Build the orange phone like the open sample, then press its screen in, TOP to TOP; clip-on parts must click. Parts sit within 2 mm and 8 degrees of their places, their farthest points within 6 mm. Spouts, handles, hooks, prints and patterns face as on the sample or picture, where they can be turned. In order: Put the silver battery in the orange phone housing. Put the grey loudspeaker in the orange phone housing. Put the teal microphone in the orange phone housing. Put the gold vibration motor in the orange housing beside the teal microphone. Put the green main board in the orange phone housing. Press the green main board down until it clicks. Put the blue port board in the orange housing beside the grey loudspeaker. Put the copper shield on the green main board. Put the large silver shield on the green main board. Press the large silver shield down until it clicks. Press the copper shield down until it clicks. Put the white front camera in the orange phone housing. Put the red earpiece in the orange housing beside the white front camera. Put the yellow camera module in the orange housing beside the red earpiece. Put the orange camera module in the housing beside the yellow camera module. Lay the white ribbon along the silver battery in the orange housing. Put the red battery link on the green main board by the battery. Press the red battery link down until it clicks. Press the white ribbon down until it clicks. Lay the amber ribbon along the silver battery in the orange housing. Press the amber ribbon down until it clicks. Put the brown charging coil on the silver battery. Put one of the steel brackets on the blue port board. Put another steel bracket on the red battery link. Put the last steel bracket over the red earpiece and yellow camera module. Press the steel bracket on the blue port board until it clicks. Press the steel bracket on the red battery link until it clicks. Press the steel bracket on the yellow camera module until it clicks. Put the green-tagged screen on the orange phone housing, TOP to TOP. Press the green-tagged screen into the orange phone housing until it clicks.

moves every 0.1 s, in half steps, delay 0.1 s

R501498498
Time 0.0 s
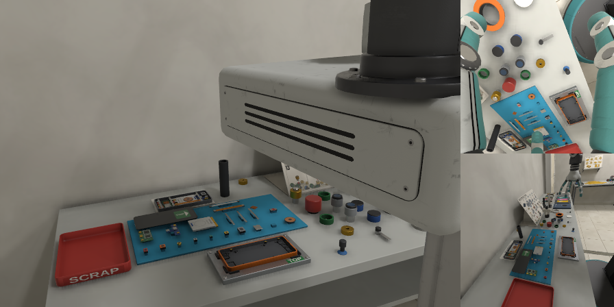C518 R589561467500600500411500454158t500410647i585472647m553573647r447573647l415472647e570416410

Ri502499499l498499499
Ri510497495l490497495
Ri519494489l481494489
Ri518494489l482494489
Ri516495489l484495489
Ri512496490l488496490
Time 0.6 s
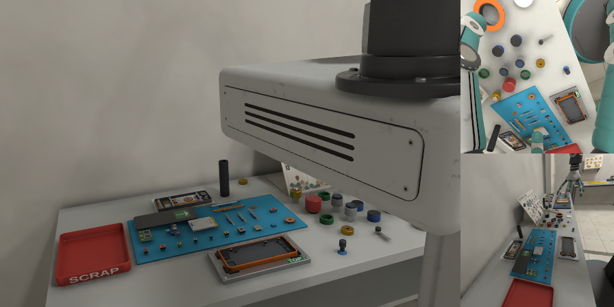C518 R589561467500600500411500454158t500410647i603467637m553573647r447573647l397467637e570416410

Ri507498494l493498494
Ri505499496l495499496
hold
B499496500
B497487500
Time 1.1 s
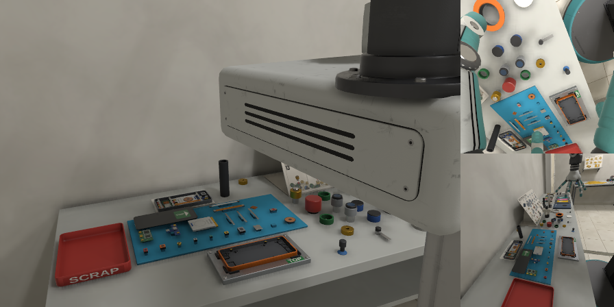C518 R589561467500600500411500454158t500410647i613464629m553573647r447573647l387464629e570416410

B494474500
B492463500
B490456500
B490453500
B490456500
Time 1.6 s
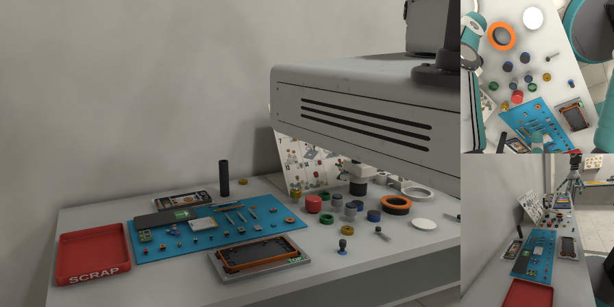C518 R606561471500600500411500454158t500410647i613464629m553573647r447573647l387464629e585416414

B492463500
B494473500
B496485500
hold
hold
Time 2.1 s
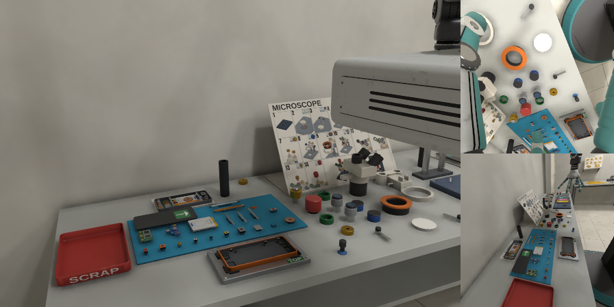C518 R622561475500600500411500454158t500410647i613464629m553573647r447573647l387464629e602416418

hold
hold
hold
hold
hold
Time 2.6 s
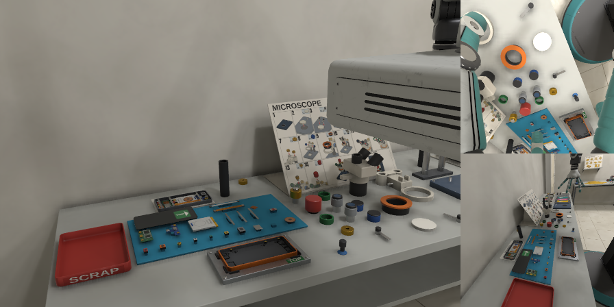C518 R621561475500600500411500454158t500410647i613464629m553573647r447573647l387464629e602416418

hold
hold
R501504498e500506500
R501516498e500516500
R501528498e500530500
R499536497e500538500
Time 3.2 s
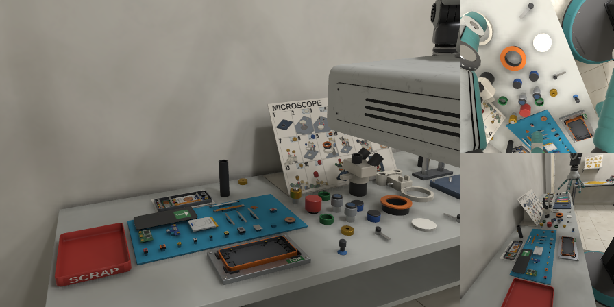C518 R621564475500600500411500454158t500410647i613464629m553573647r447573647l387464629e603418418

R499546497e501544503
R501552498e502548507
R501546498e501544503
R501538498e500540500
R499538497e500540500
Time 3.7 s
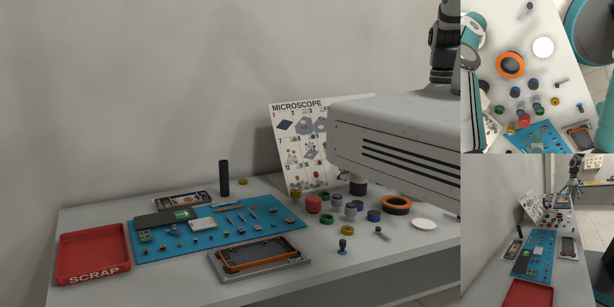C518 R621577475500600500411500454158t500410647i613464629m553573647r447573647l387464629e603430419

R501536498e498540499
R501538498e499540497
R501540498e500542500
R499540497e500542500
R499538497e500540500
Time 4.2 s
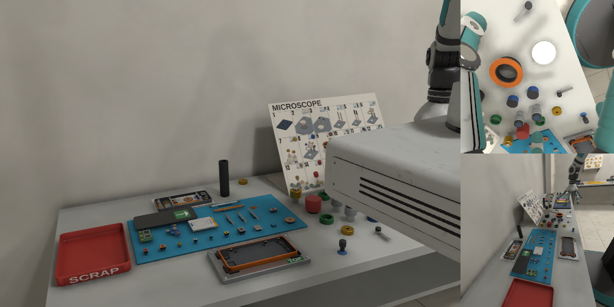C518 R621588475500600500411500454158t500410647i613464629m553573647r447573647l387464629e603441419

R501538498e500540500
R501540498e500542500
R501540498e500542500
R499538497e500540500
R500536500e500538500
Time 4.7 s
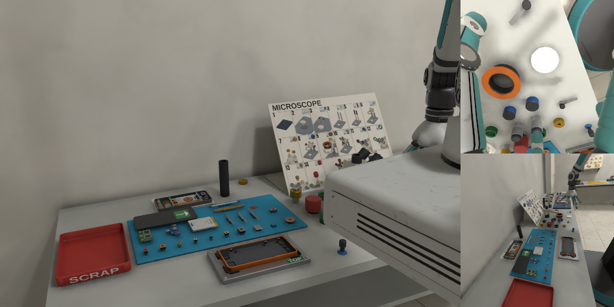C518 R621599475500600500411500454158t500410647i613464629m553573647r447573647l387464629e603452419

R500534500e499538497
R501526498e497534490
R499514497e497522492
hold
R501500498
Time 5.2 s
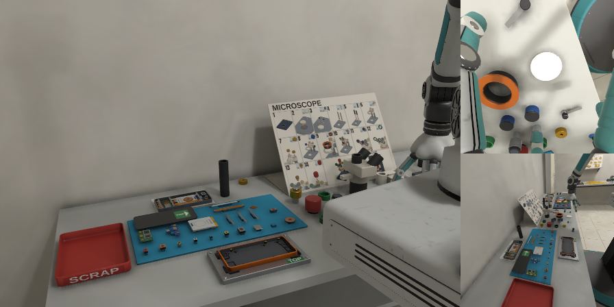C518 R621606475500600500411500454158t500410647i613464629m553573647r447573647l387464629e602461418

hold
hold
hold
R499498497
Re498504493
Re496510488
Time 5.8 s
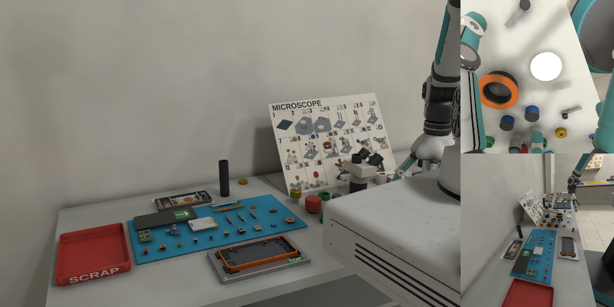C518 R621606475500600500411500454158t500410647i613464629m553573647r447573647l387464629e602461418

Re495514485
Re497512486
R501500498
hold
hold
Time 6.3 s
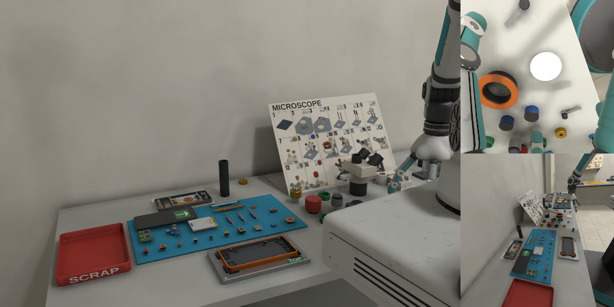C518 R621606475500600500411500454158t500410647i613464629m553573647r447573647l387464629e601464415

R500498500
hold
hold
R485500499t500503500m498498500r502498500
R468500499t500507500m496495500r504495500
R441500499500502500500t500510500m495492500r505492500
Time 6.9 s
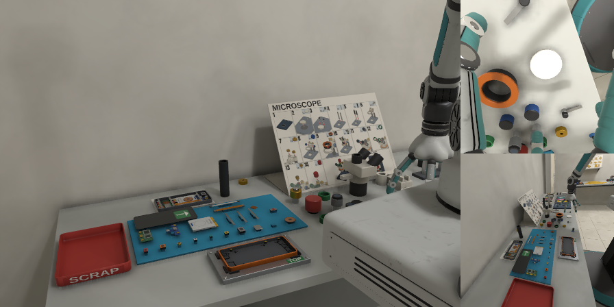C518 R619606475500600500411500454158t500412647i613464629m552571647r448571647l387464629e601463415

R415500500t500511500m494491500r506491500
R397500500501502498500t500509500m494491500r506491500
R392500502501504498500t500507500m494491500r506491500
R390500501t500505500m494491500r506491500
R390500501502502501500t500505500m493491500r507491500
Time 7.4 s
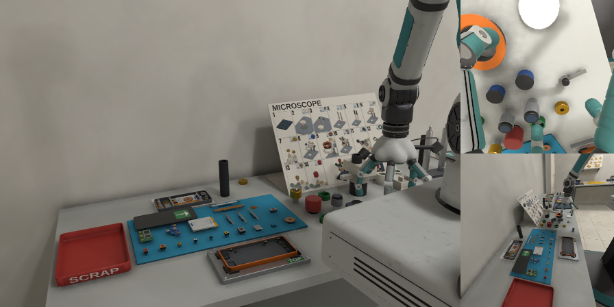C518 R594607476502600500410502457129t500426647i613464629m543558647r457558647l387464629e590462415

R390500501502502501500t500506500m493491500r507491500
R392500502500504500500t500507500m493491500r507491500
R392500502500504500500t500508500m493491500r507491500
R391502499t500508500m493491500r507491500
R391500499502502501500t500508500m497496500r503496500
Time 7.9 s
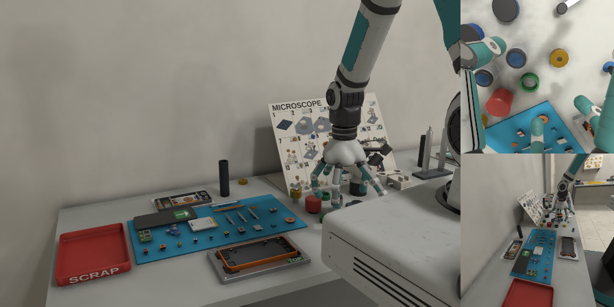C518 R564607476503600501409503459100t500436647i613464629m533545647r467545647l387464629e577463416

R392500502502504501500t500508500m497496500r503496500
R392500502t500508500m498497500r502497500
R392500502500504500500t500510500
R392500502t500510498i498500502m494491498r506491498l502500502
R392500502500502500500t500501500i500499500m499499500r501499500l500499500
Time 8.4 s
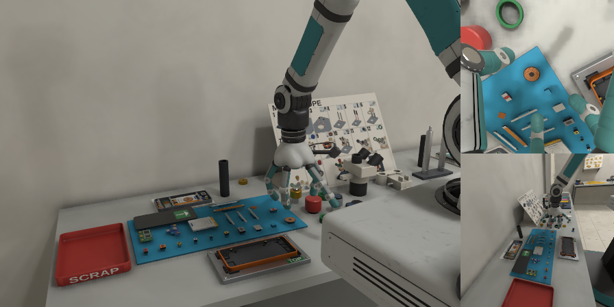C518 R534607477504600501408504462082t500449647i613464629m529539647r471539647l387464629e563467417

R392500502502502501500t500501500
R392500502502504501500
R394500503
R394500503500502500500
R392500502500504500500
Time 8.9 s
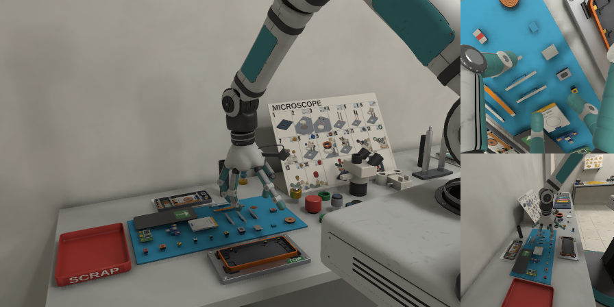C518 R501608478506600502407506465079t500452647i613463629m528538647r472538647l387463629e545476418

R395500501
R409504502502502501500
R426506502
R453508499
R477510500
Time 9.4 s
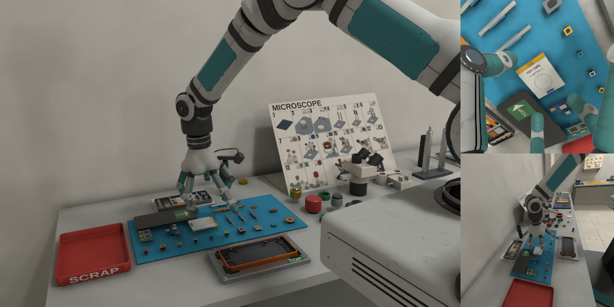C518 R479609478506600502406507467079t500452647i613463629m528538647r472538647l387463629e535486419

R494508500499502502500
R500506500
hold
hold
hold
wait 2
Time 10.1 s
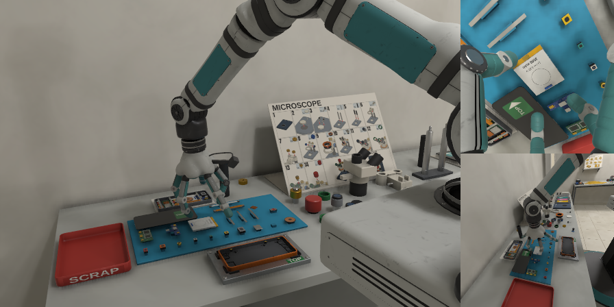C518 R477611478506600502406506467079t500452647i613463629m528538647r472538647l387463629e533489420

R504496500
hold
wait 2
R500508496
R498522493
R497538492
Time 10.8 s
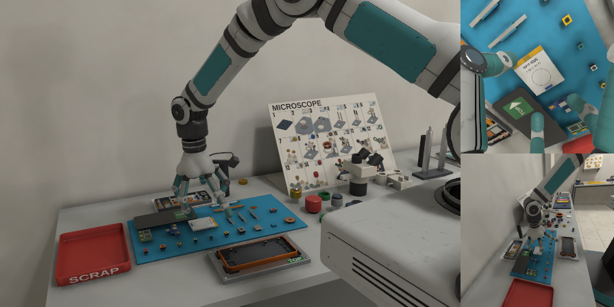C518 R477612478506600502406506467079t500452647i613463629m528538647r472538647l387463629e533489420

R496546494
R498538495
R501524498
R502510501502498501500
R503506499
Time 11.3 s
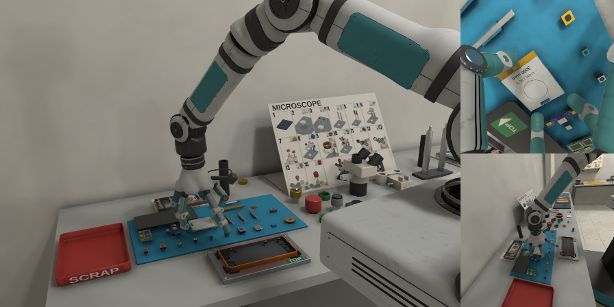C518 R476622477506600502406506467079t500452647i613463629m528538647r472538647l387463629e530494422

hold
hold
hold
Rt500507500i502500498m497496500r503496500l498500498
hold
Rt500507500
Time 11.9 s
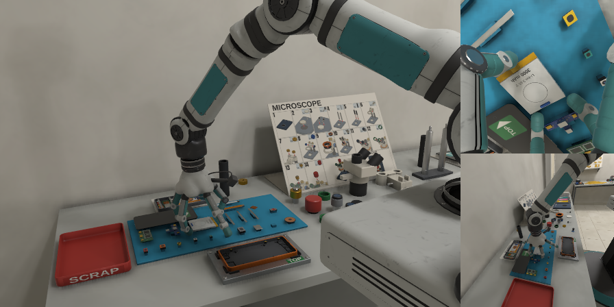C518 R476623477506600502406506467077t500453647i613463629m527538647r473538647l387463629e529495422

Rt500506500m497496500r503496500
Rt500506500m497496500r503496500
Rt500507500r503496500
Rt500507499m497495499r503496499
Rt500508499m497494499r503495499
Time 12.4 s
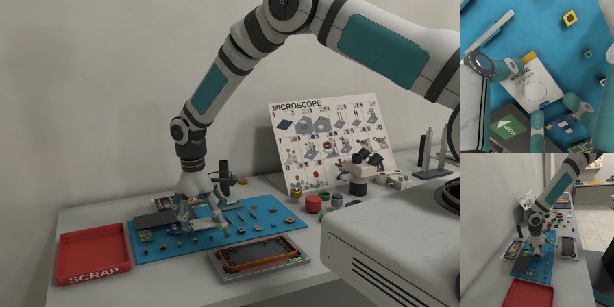C518 R476623477506600503406506467064t500462647i613463629m524534647r476533647l387463629e529495422

Rt500509497r503494498
Rt500510496m497493498r502493498
Rt500509496m498493498
Rr501493498
hold
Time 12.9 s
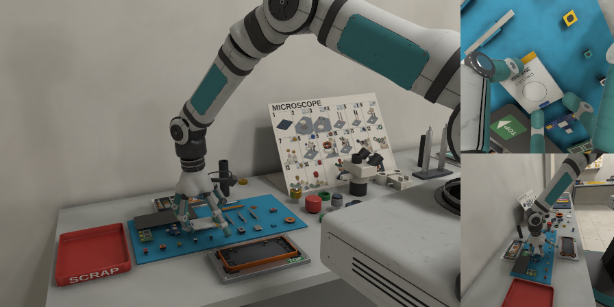C518 R476623477506600502406506467063t500462647i613463629m524533647r477533647l387463629e529495422

R503488499
R507476494499500502500
R524468475499500504500
R544468452498500506500
R557478434498500506500
R565490424498498506500
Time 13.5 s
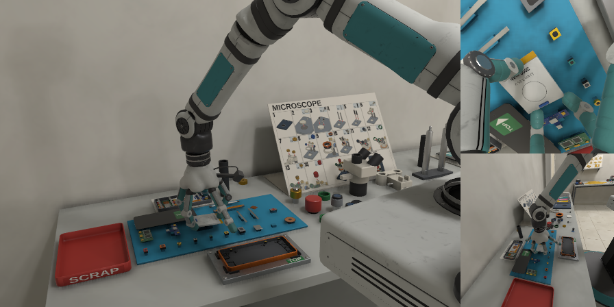C518 R482617470503600502406503467063t500462647i613463629m524533647r476532647l387463629e535483416

R567496420497498507500
R567498420497500507500
R568498421498500506500
R565498424496498505500
R554500437496500505500
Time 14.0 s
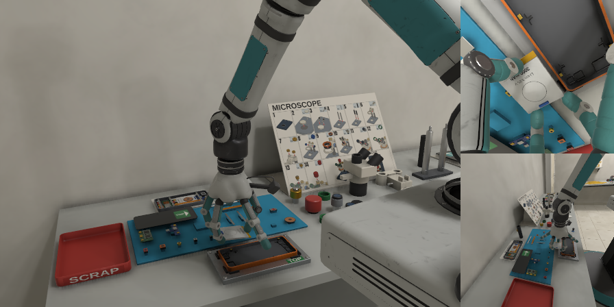C518 R497617450497600500406497466063t500462647i613463629m524533647r476532647l387463629e543471409

R542502452499500504500
R527504468
R516506480497500501500
R507506492
R505504498
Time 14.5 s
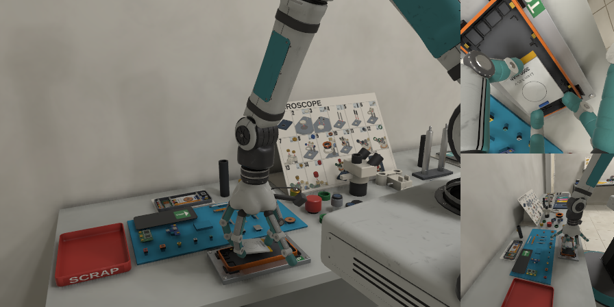C518 R507618438494600498406494466063t500461647i613463629m524533647r476532647l387463629e547467405

hold
hold
hold
R502504501
R502512501500498500500
R502512501
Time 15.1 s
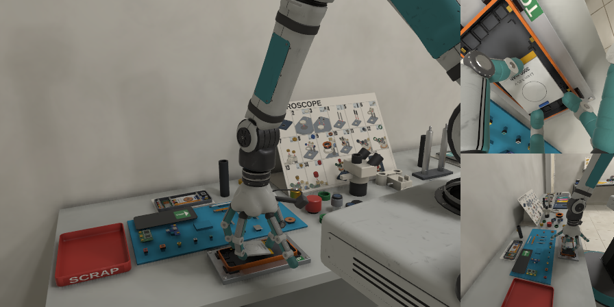C518 R507619438494600498406494466063t500461647i613463629m524533647r476532647l387463629e547467406

R501506498
hold
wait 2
Rt500501500i501500499m499498500r501499500l499500499
Rt500499500i501500500m500499500r500499500l499500500
Rm500501500r500501500
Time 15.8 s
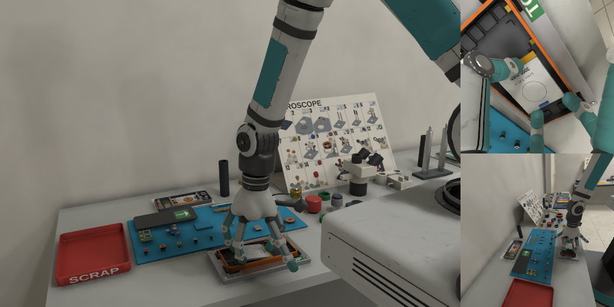C518 R507621438494600498407494465064t500461647i613463629m524533647r476532647l387463629e546468407

Rt500499500m501501500r499501500
Rt500499500i500500501l500500501
Ri498500502l502500502
Ri498500502l502500502
Ri499500500l501500500
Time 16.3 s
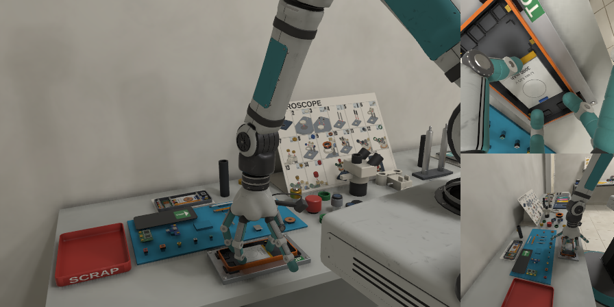C518 R507621438494600498407494465066t500460647i614463628m524534647r476533647l386463628e546468407

Rm501501500
R504500501t500500495m499499495r501499495
R504502501501500498500t500503491i503499497m497496491r503496491l497499497
R503504503501502496500t500507488m495493488r505494488
R504504501501502496500t500509490m495492490r505493490
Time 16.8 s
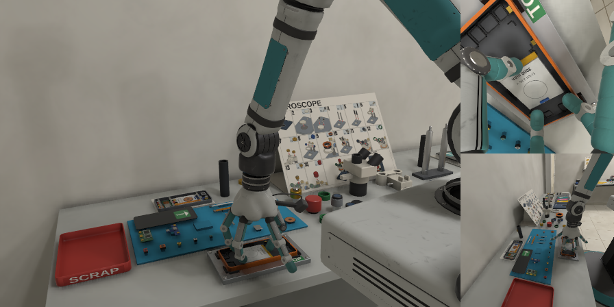C518 R507622439495600498406495465060t500462641i609464633m522531641r478530641l391464633e545469407

R506506502501502496500t500510494m494492494r506492494
R506506502501502496500t500507497m498497497r502497497
R503504503501500496500m499498499r502497499
R503502503501500496500t500501501m499499499
R504504501501502496500t500498503i502500498m495493496r504494497l498500498
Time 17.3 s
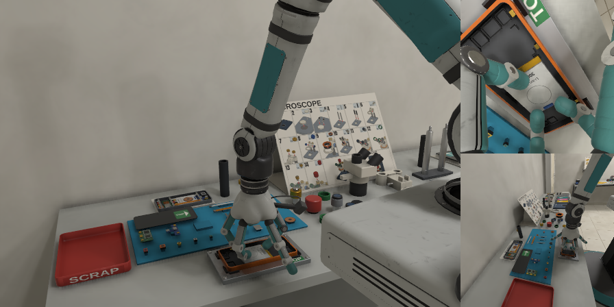C518 R508623440498600499406498466040t500473633i610464632m517524633r483523633l390464632e544470408

R503506499t500492504i503499497m499499500r501499500l497499497
R503506499t500497498m499499500r501499500
R502504501t500503497
R502504501t500505498i503499498l497499498
hold
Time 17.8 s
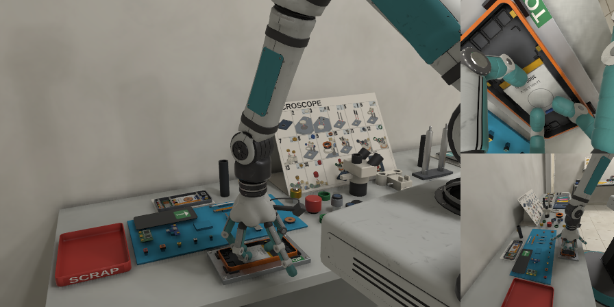C518 R508625440500600500406500467037t500471633i610464632m515521632r485521632l390464632e542472409

Rt500501500i503499497l497499497
Rt500502499i500500499m499498499r501498499l500500499
Rt500504498i494502505m498496498r502497498l506502505
R503498499t500503499i494502505m498497499l506502505
R503494499t500499501i502499498m501502501r499502501l498499498
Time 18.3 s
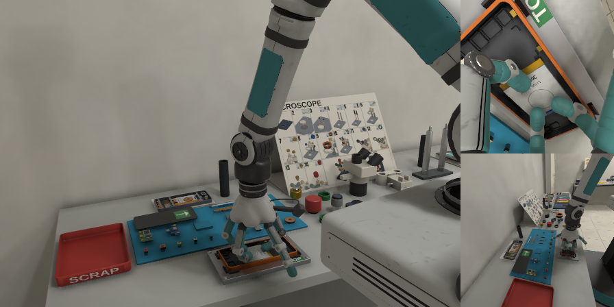C518 R508625440500600500406500467031t500476631i609465632m514519631r486519631l391465632e542472409

R503490499t500497502m502503502
hold
Ri503499498r499501501l497499498
hold
R502496501t500503500m498498500r501498500
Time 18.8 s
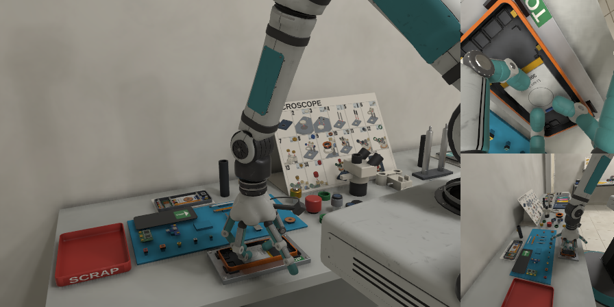C518 R508624440500600500406500467035t500474633i613463629m515521633r485521632l387463629e543471408

R502490501t500502499m499499499r500499499
R501484503500506500500t500507496i498501502m496495497r503496497l502501502
R501484509500518500500t500502500i500501500m499498500r501499500l500501500
R498488516500528500500t500502499i499500501m498498499r502498499l501500501
R497492520500534500500t500497502i501500499m501501501r499502502l499500499
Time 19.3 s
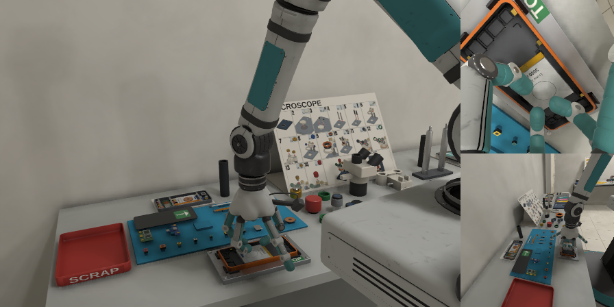C518 R508622441500600500403500476028t500479631i612464630m513518632r487518631l388464630e544470408

R496494522500538500500t500498501m501501501r500500501
R497494525500538500500t500499501
R498496523502538501500m500500501
R498498523502538501500i502499498l498499498
R498498523500538500500
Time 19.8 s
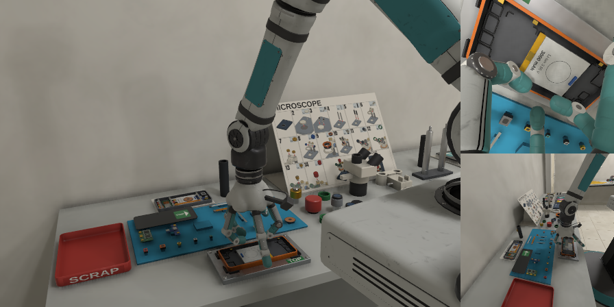C518 R506621448500600500401500511029t500477632i611464631m513519633r487519632l389464631e544471410

R495496524500538500500
R495496524500538500500
R497498525502538501500
R498500523502538501500
R498498523500538500500
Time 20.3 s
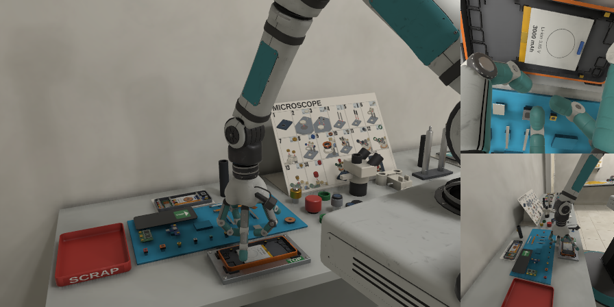C518 R505621454501600500411500546029t500477632i613463629m513518633r487519632l387463629e544473413

R497498525500538500500
R497498525499538502500
R498500523499538502500
R496502522502538501500
R496502522502538501500
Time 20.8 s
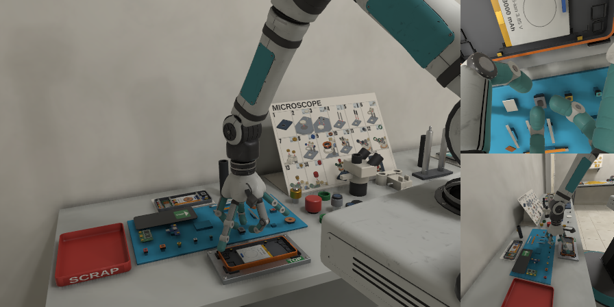C518 R504621461500600500433500575029t500477632i613463629m513518633r487519632l387463629e544475416

R495502524500538500500
R498504523500538500500
R499508519500534500500
R499510513500528500500
R499512508500516500500
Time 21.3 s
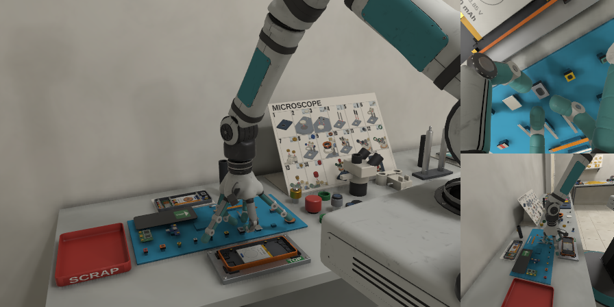C518 R502623467500600500462500593029t500477632i613463629m513518633r487519632l387463629e543479419

R500512504
R502508501
R503504499502500501500
hold
hold
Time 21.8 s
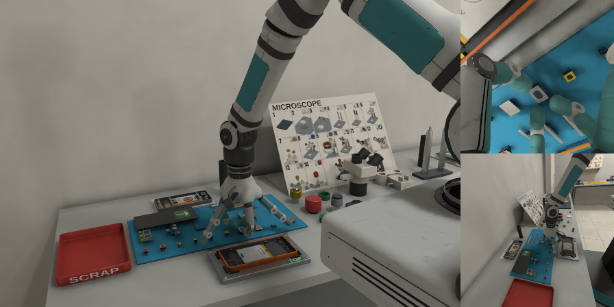C518 R502626468501600500467500594029t500477632i613463629m513518633r487519632l387463629e542481421

R500498500
R498500499
hold
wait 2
Rt500503500m498497500r502497500
Rt500505500m497496500r503496500
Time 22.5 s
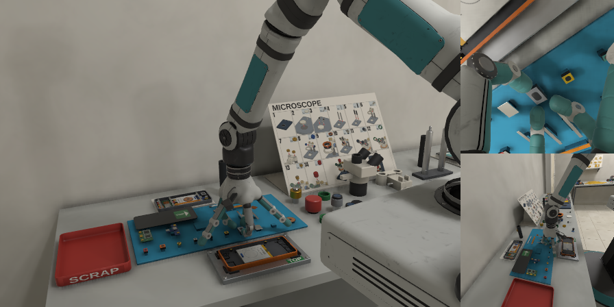C518 R501626468500600500467500594029t500477632i613463629m513518633r487519632l387463629e541481421

Rm497496500
Rt500504500m497496499r503496500
Rt500504500m497496499r503496500
Rt500499500m498498500r499500500
Rt500501499i499500501m500499500r501499499l501500501
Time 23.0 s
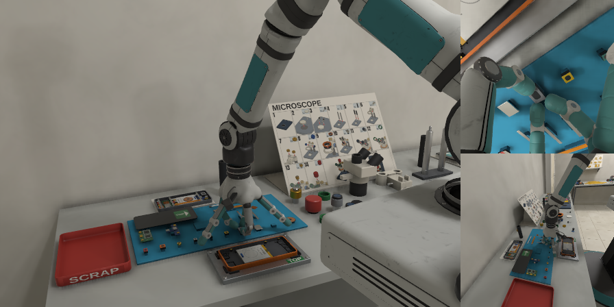C518 R501625468500600500467500594019t500482633i613463629m510514633r490515633l387463629e541481421

Ri498501502m500500499l502501502
Rt500503499i497501503m500499499r501499499l503501503
hold
Rt500502499i498501502r501498499l502501502
hold
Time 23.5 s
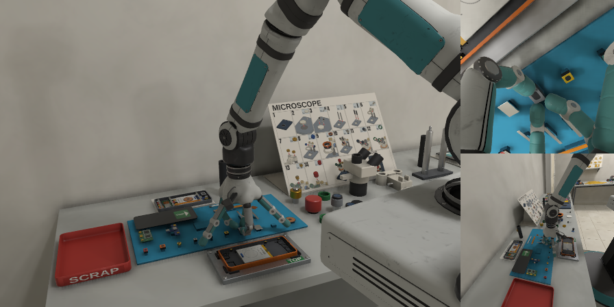C518 R501626468500600500467500594019t500483633i610464632m510513633r489515633l390464632e541481421

hold
R501488498
R500478489
R495474462
R491476433
R486484413
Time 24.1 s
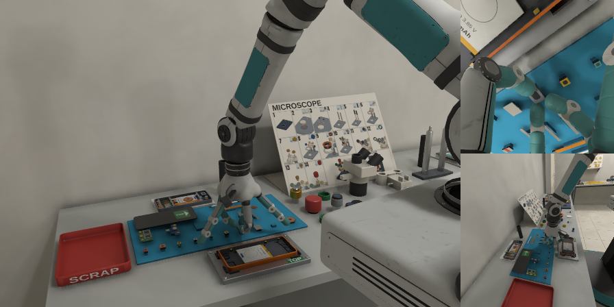C518 R500622462500600501467500594019t500483633i609465633m510513633r489515633l391465633e542478418

R485492404
R486498403
R486500407
R489504423
R492508441
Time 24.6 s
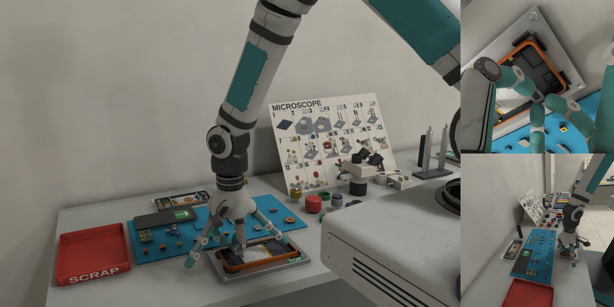C518 R496621436501600501467499594019t500483633i609465633m510513633r489515633l391465633e538471403

R496510464i499500500m498500500l501500500
R501510481
R500508494497500501500
R501506498i498501502l502501502
hold
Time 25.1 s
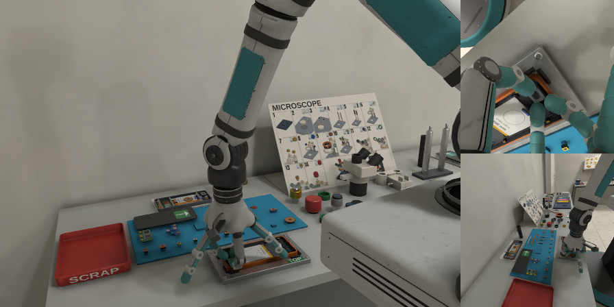C518 R495624430500600500467500594019t500483633i608465633m509514633r489515633l392465633e536472402

hold
hold
R500500500500498500500
hold
R500498500500498500500m501499500r500497499
